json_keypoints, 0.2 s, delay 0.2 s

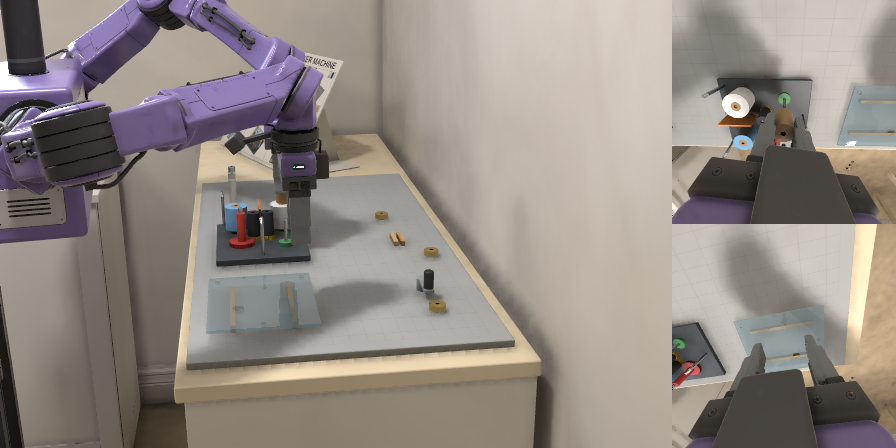R 444 -342 145, 1 1 -100, -10 -99 -1, 58. L 463 -84 141, 0 0 -100, -27 -96 0, 26. Base. Camera 230 -1585 574, 20 93 -32, 98 -22 -2
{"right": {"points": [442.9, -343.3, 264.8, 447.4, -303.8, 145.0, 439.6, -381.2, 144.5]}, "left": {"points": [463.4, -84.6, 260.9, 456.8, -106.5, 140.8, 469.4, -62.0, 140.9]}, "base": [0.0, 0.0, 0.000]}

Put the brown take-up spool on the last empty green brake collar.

{"right": {"points": [442.7, -342.4, 263.5, 447.1, -303.8, 143.5, 439.3, -381.1, 143.5]}, "left": {"points": [463.0, -84.5, 245.3, 457.8, -102.9, 125.3, 468.1, -66.6, 125.2]}}
